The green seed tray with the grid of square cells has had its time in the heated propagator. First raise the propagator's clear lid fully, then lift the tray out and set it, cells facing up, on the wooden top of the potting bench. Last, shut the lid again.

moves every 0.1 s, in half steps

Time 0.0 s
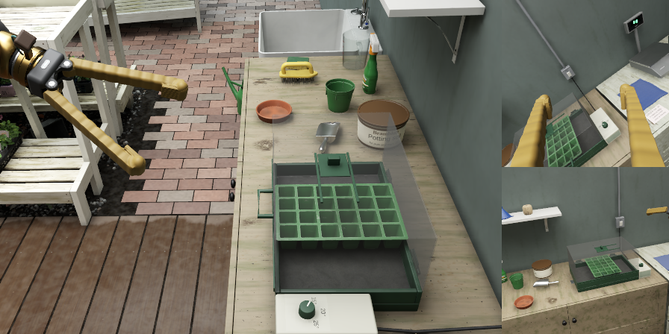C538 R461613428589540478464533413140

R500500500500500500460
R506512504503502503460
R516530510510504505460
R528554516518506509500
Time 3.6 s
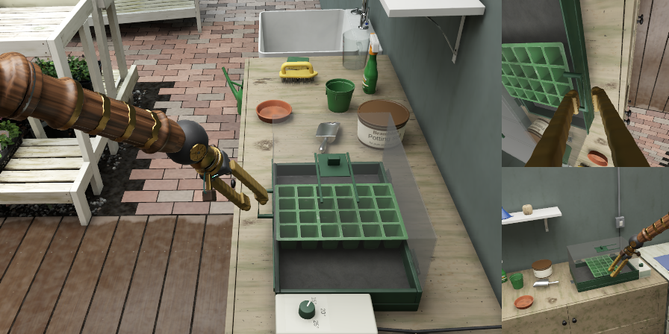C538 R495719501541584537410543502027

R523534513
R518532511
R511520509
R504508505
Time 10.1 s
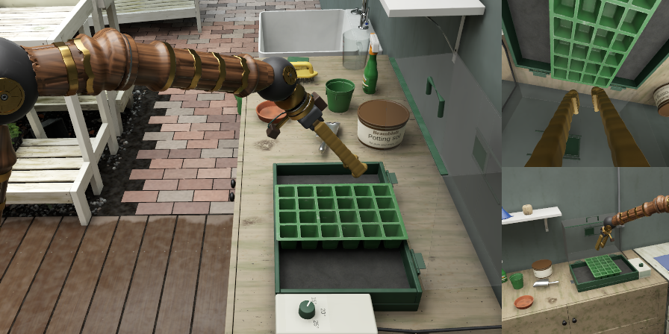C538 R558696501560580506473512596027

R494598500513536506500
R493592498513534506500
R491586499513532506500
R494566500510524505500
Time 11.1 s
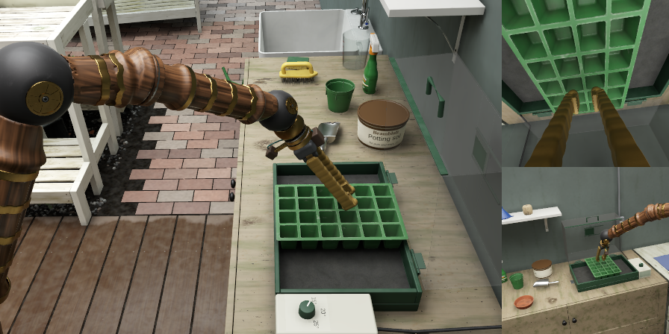C538 R556719500557582499502500600027

R500514500
R500530500
R500538500
R500536500500500500481
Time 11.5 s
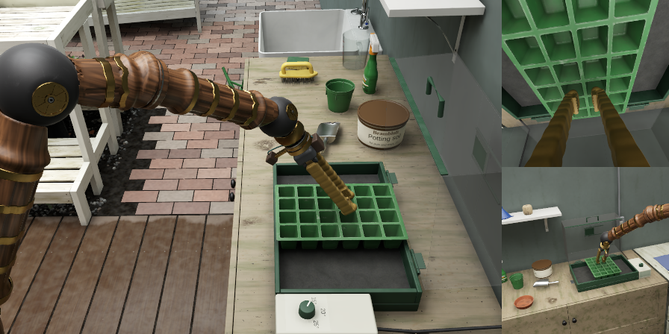C538 R556725501556583499502500600027

R501534502
R500530500
R500518500
hold
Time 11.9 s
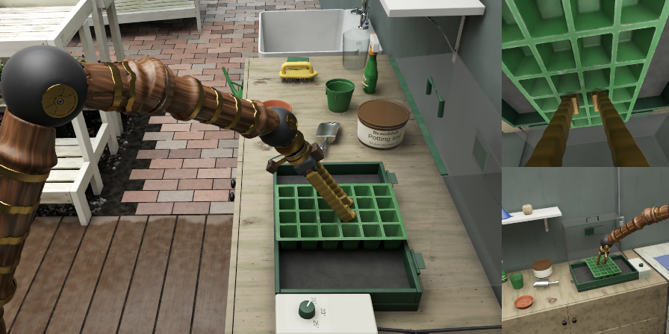C538 R556731501557582499502500600025

R500500500
hold
hold
hold
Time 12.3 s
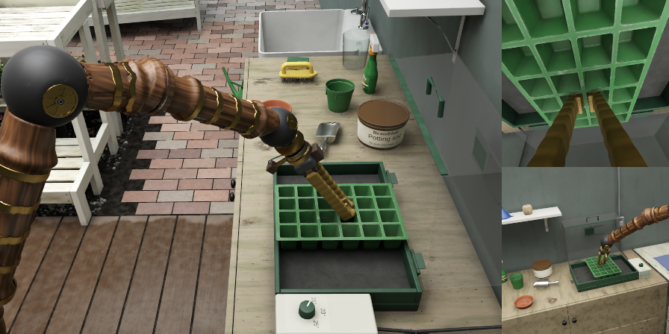C538 R556731501557582499502500600007

R500484500
R500466500500500500497
R500448500
R500444500
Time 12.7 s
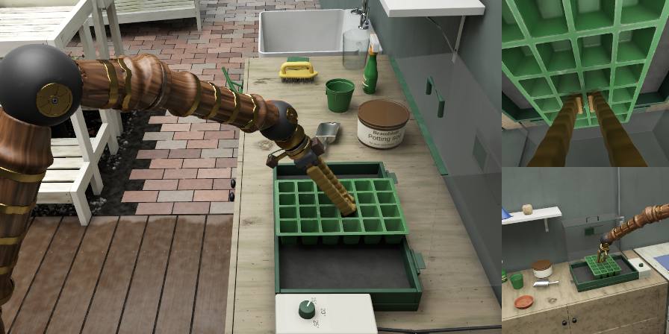C538 R556725501556583499502500600007

R500450500
R500466500
R500484500
hold
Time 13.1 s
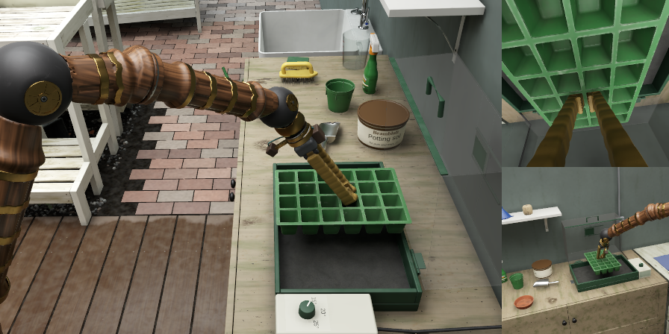C538 R556717501556583499502500600007

hold
hold
hold
R490494516500494500500
R482490535500486500500
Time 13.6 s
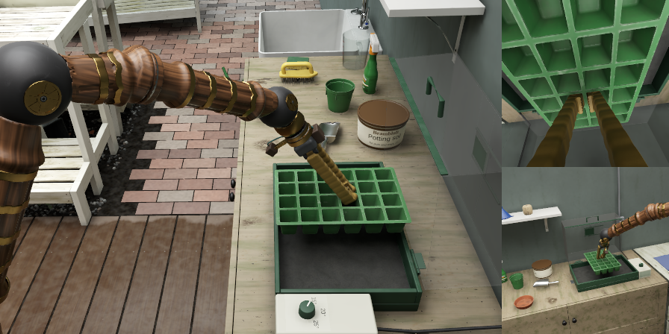C538 R556717502556583500500500600007

R472484557500478500500
R467482572500470500500
R460478584500466500500
R458480591503464501500
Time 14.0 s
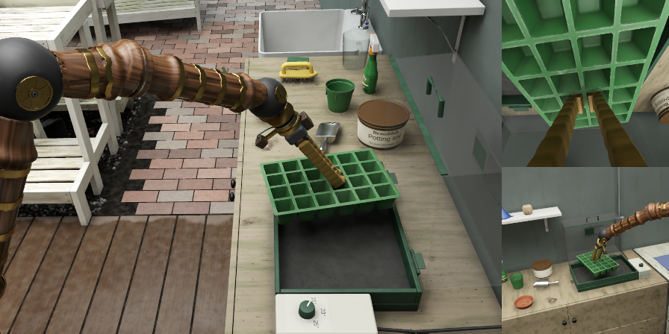C538 R549713517556582510480501598007

R459484593503462501500
R461488595503460501500
R465492593500460500500
R467496593500462500500
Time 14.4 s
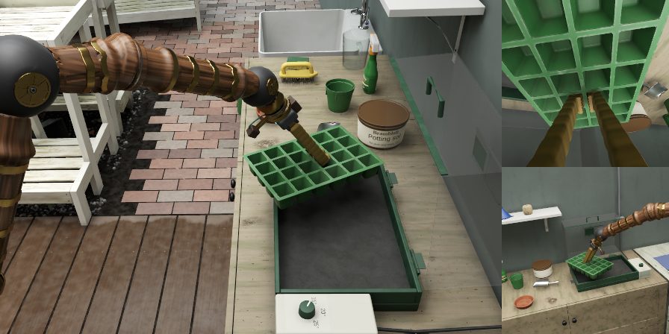C538 R540711537550583525454501589007

R466498595503462501500
R467500593503460501500
R469502592503460501500
R469502592503462501500
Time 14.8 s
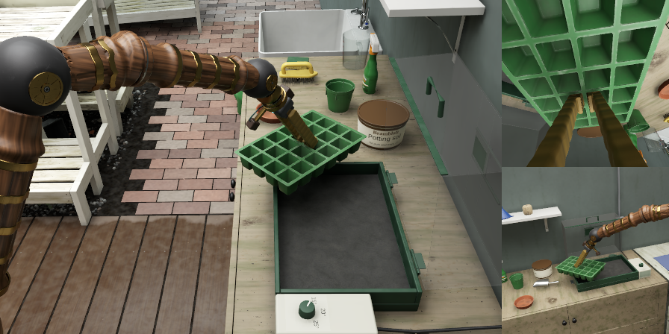C538 R533711557541583538431501572007

R470502594503462501500
R468504595503460501500
R467502593503460501500
R469500592503462501500
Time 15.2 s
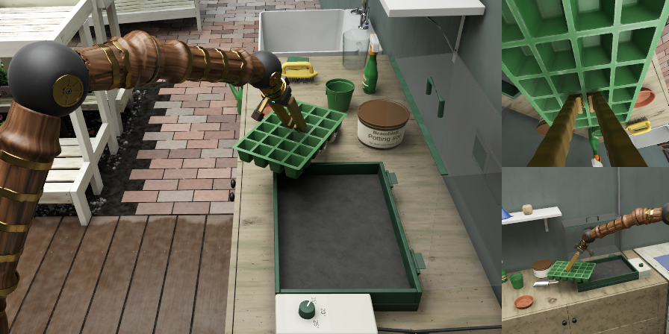C538 R526711577528583548413501550007

R469502592503462501500
R469504592503460501500
R469502592503460501500
R469504592502462499500
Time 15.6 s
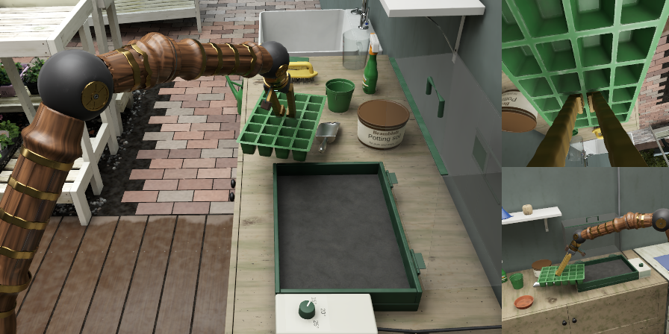C538 R519711597513583554403500523007

R471512585502464499500
R473526574503470501500
R484546547503480501500
R492564521503490501500
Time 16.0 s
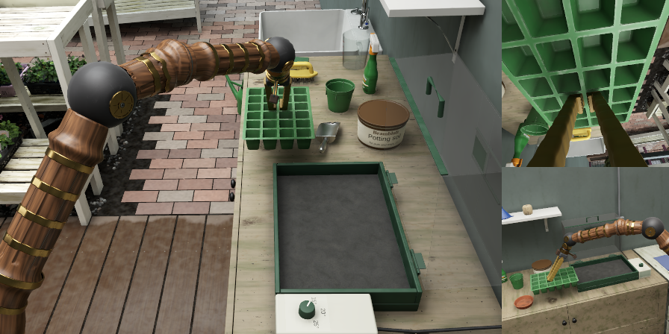C538 R514717613501583555400500502007

R497572505
R500570500
R502556499
R500540500
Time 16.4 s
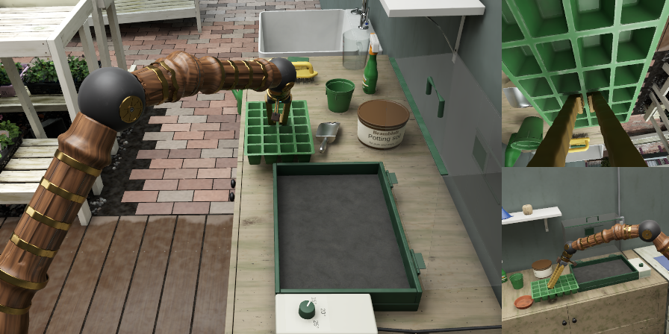C538 R514732614500583556400500501007

R499518498
R499504498
hold
hold
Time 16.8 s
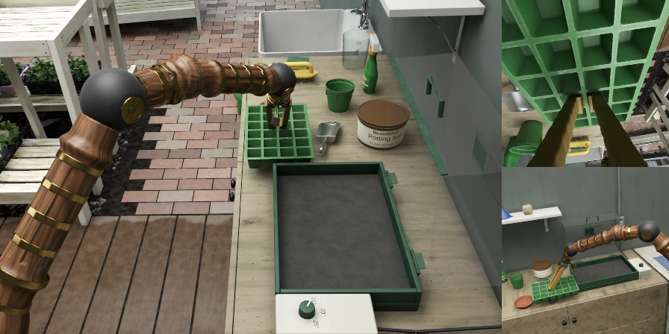C538 R514735613500583556400500501007

R500510500
R500524500
R499530498
R499528498
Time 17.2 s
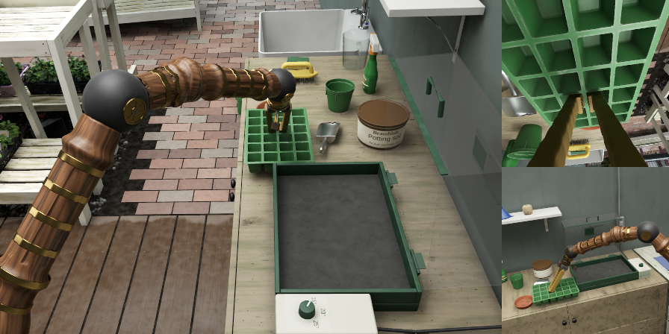C538 R514739613500583556400500501007

R499526498
R500524500500500500519
R502516499
R499508498
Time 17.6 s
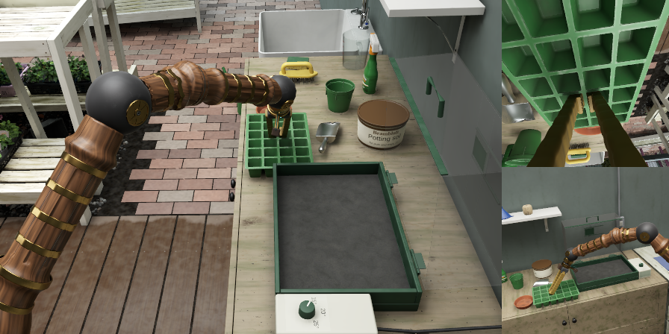C538 R514744613500583556400500501008

hold
hold
R500500500
hold
hold
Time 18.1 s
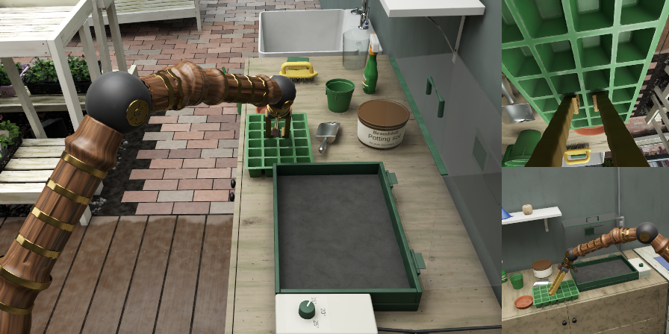C538 R514744613500583556400500501026

hold
R500476500
R501450497
R505422490499500498500
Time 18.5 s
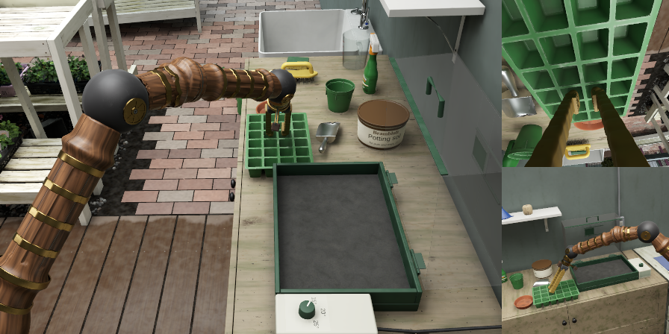C538 R514737613500583556400500501026

R512410477499500496500
R521406455498500494500
R530418438498500492500
R535422428497502490500
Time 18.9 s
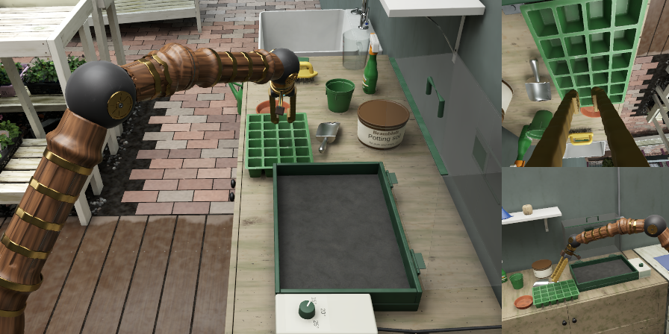C538 R519718602504583555400505501026

R539424424495502491500
R537424425495502491500
R537426425495502491500
R539426424495502491500
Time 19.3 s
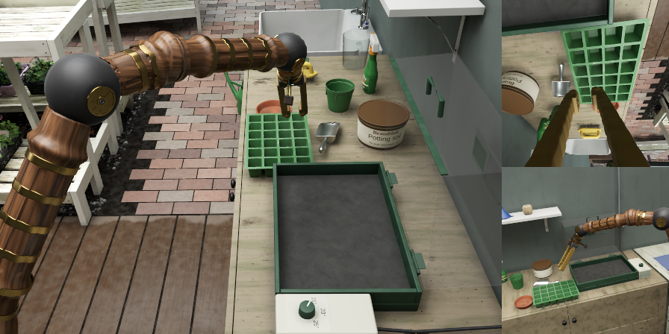C538 R527702586511584553401511502026

R537424425495502491500
R536426423494502489500
R537426425494500489500
R537426425495500491500
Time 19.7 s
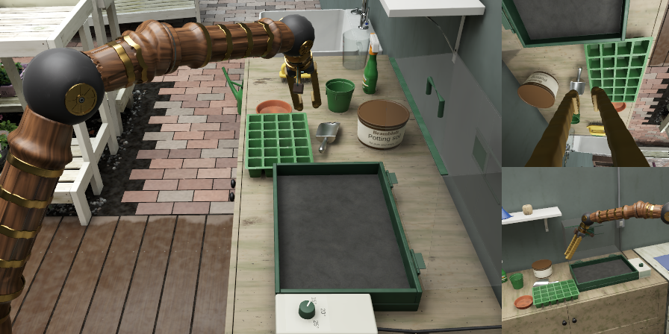C538 R536686569517585550402519502026

R539426424495502491500
R537424425494502489500
R537426425494502489500
R535424426497502490500
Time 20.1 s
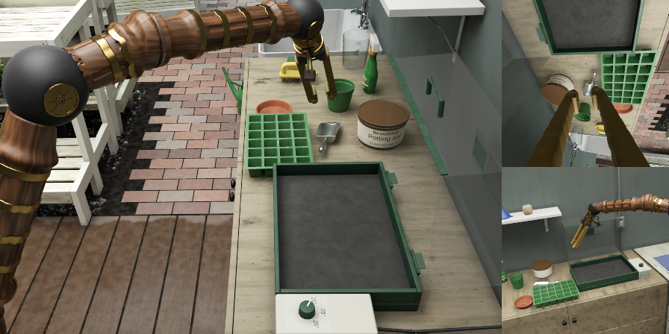C538 R543670553523585548403525502026

R539424424497502490500
R539426424495502491500
R537426425494502489500
R537426425494502489500
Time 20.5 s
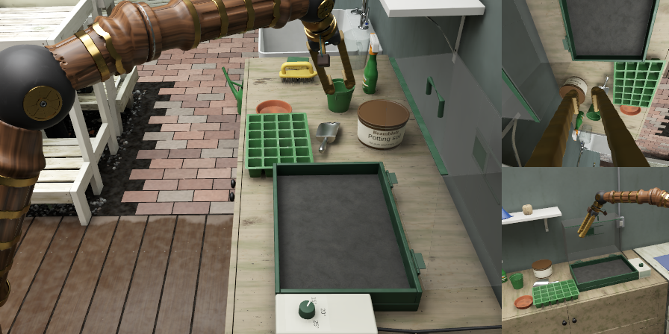C538 R552654537530584545405532502026

R537426425494502489500
R540426424494502489500
R543430425495502491500
R551438425496502489500
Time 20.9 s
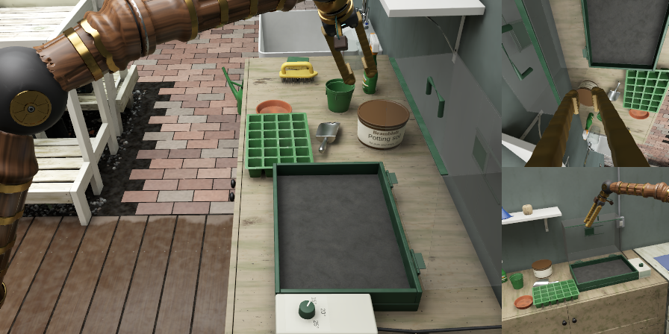C538 R561638520536583542408539502026

R558442425496502489500
R568452425496504489500
R578466429494504489500
R587486436494502487500
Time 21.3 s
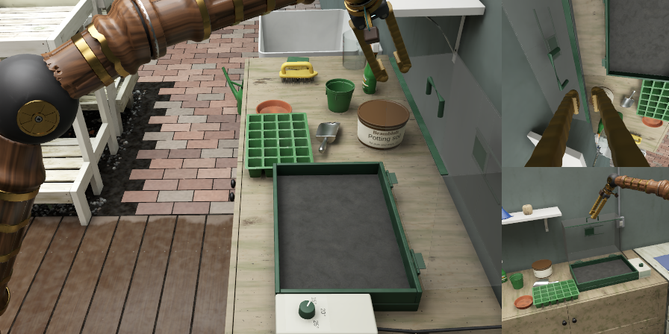C538 R576629504543581539411546502026

R594502446496502487500
R589518463496502489500
R577532477498502492500
R557540500498502494500
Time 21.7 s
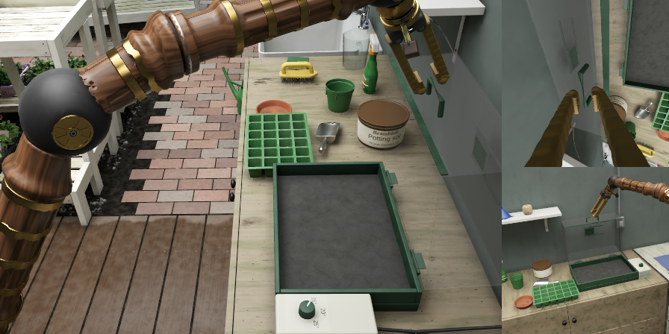C538 R594634497548580537414551501026

R540546514499502496474
R525538519
R517528513
R509514508
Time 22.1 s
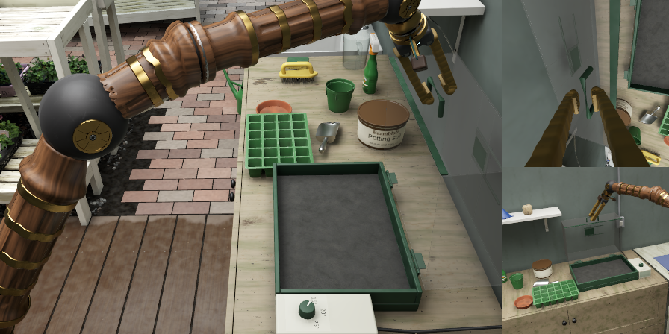C538 R599642501549579536415552502024

hold
hold
hold
hold
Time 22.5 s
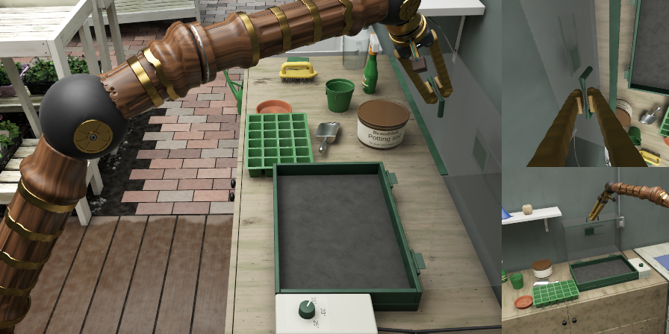C538 R599642501549579537415552502008

hold
R481496500
R458496501501500502500
R433498501
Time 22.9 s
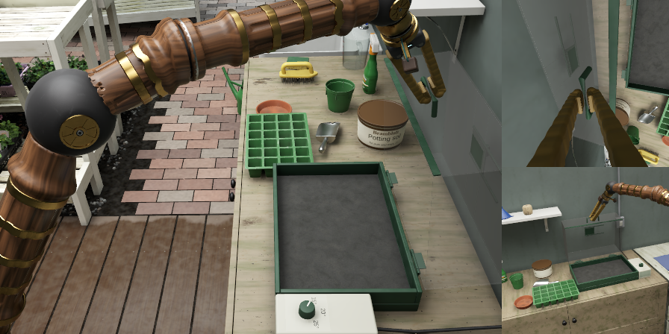C538 R594642501549579537415552502007

R412502501
R401506500499500504500
R398512502
R398518502
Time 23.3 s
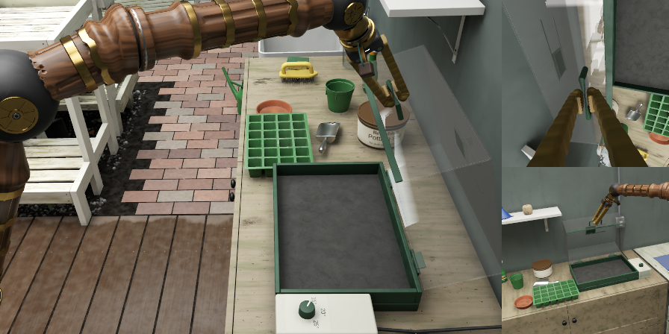C538 R573645502549579536414552502007

R398524502500498506500
R399530501
R402534502500500506500
R404540502
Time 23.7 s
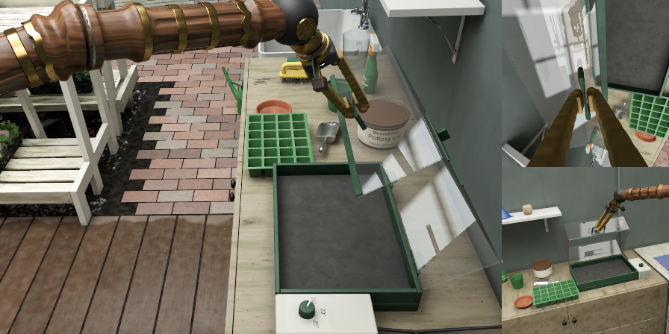C538 R552652502548580537414550502007

R408544501
R412550501500498506500
R414554501
R416558502500500506500
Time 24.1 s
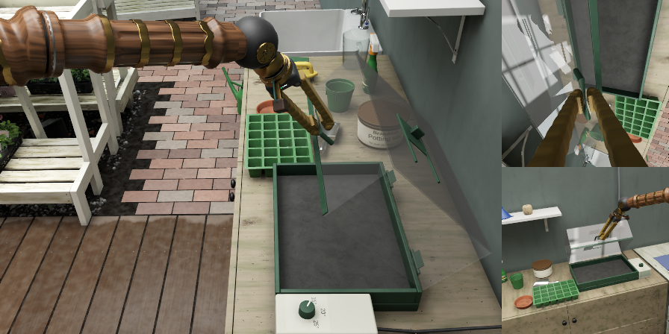C538 R534664502546581537413549502007

R420562501
R425568501
R429572502500500506500
R435574500
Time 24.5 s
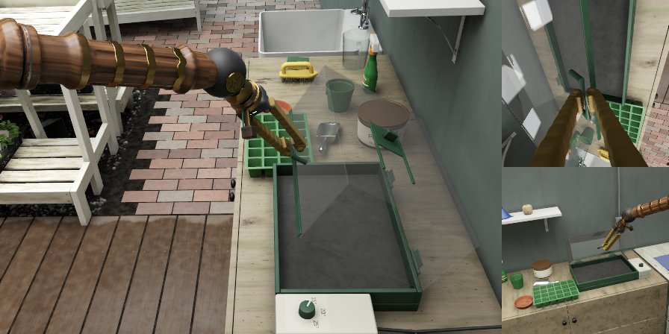C538 R518680503545581537412548502007

R439578501
R444582501500500506500
R448586500
R454588500
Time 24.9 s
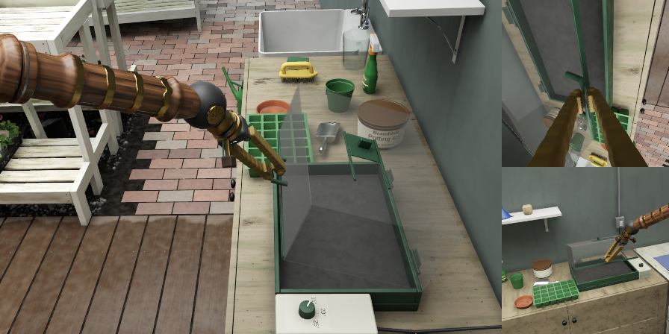C538 R507699503544582537412547502007

R460590500497500505500
R466588500498500507500
R473582500
R481564500
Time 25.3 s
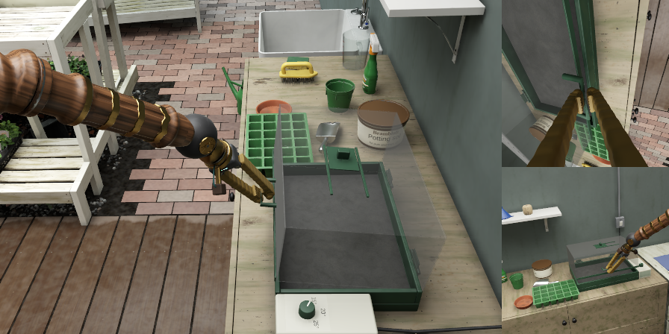C538 R500718503543583537411545502007

R487546500
R493528498
R496518499
R497510499
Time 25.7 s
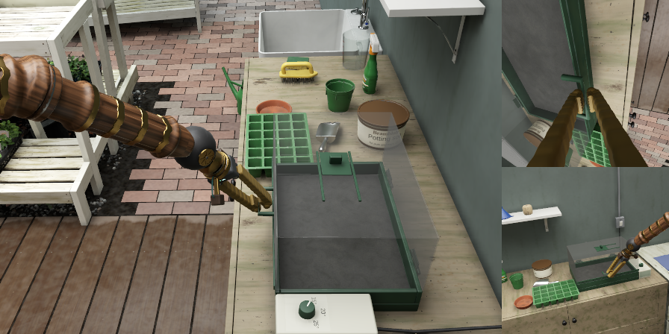C538 R499724503542583537411545502007

R497508499501500502519
R497506499
R497506499
hold
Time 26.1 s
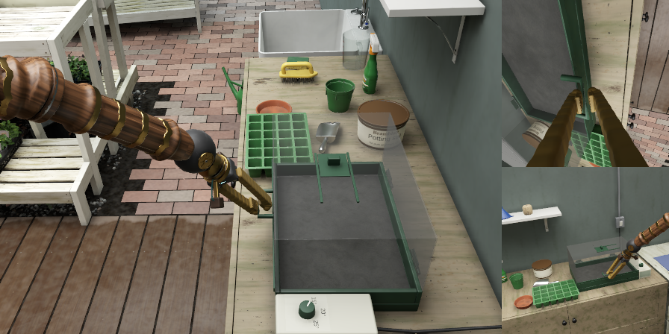C538 R498726503542583537410544502015

hold
hold
hold
hold
hold
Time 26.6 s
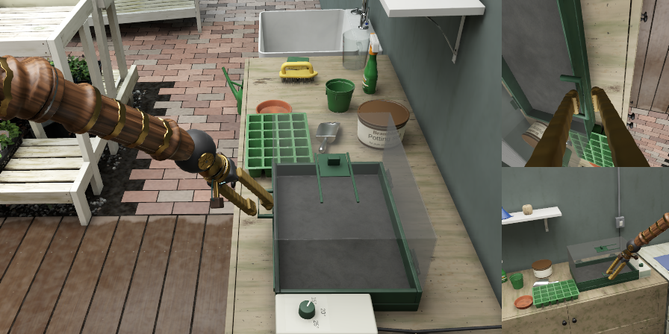C538 R498726503541583537410544502026

R496484495
R487468487500500500529
R474450479
R464440472
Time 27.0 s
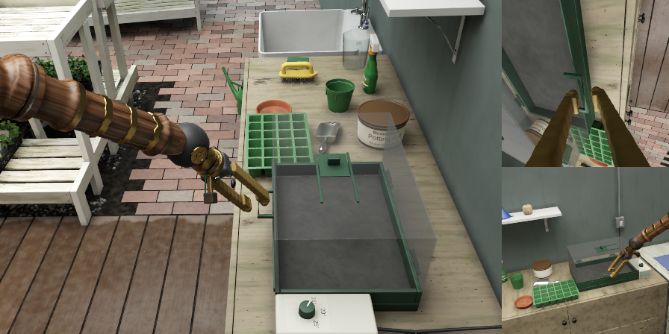C538 R494718500542583537410544503030

R451434472
R443436472
R442442477
R447452479
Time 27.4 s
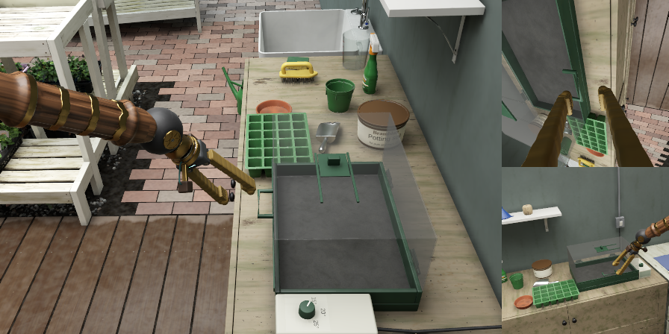C538 R482705494542583537410544503055

R459464484
R474476490
R488488495
R496496499
